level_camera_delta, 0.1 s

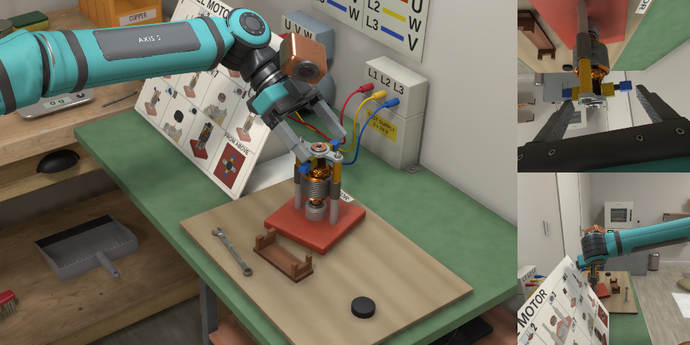R 103 682 1083, 60 58 -55, 62 9 78, 96. Camera 853, 0 56 83, 100 0 0

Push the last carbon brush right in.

R500500499500500500490
